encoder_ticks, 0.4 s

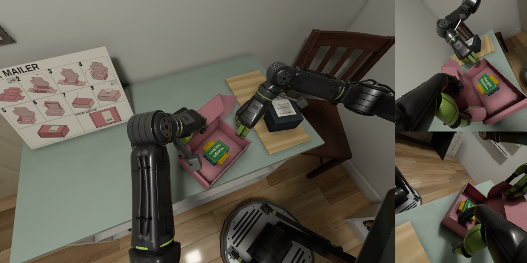R joints 43 38 -44 96 81 -80 -51, 451 -139 887, 2 -4 -100, 0 100 -4, 52, tips 15 14 125, 24 83 126, 7 78 123, -9 40 66, -22 39 60. L joints 62 26 -48 82 83 -81 -47, 535 68 990, 12 -2 -99, -2 100 -3, 61, tips 14 -7 124, 24 -84 126, 7 -83 125, -10 -41 64, -21 -39 58. Torso joints 451. Base. Camera 344 233 1471, 35 -35 -87, -71 -71 0
2537,2479,1545,3135,2971,1133,1465,52,15,14,125,24,83,126,7,78,123,-9,40,66,-22,39,60,2753,2338,1498,2978,2988,1130,1509,61,14,-7,124,24,-84,126,7,-83,125,-10,-41,64,-21,-39,58,451,0,0,2048

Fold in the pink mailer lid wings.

2535,2476,1532,3122,2956,1129,1464,54,15,13,125,23,80,125,6,87,128,-9,40,66,-21,40,60,2749,2367,1500,2995,2998,1110,1467,58,15,-12,124,24,-84,126,7,-84,125,-10,-41,65,-21,-39,58,451,0,0,2048
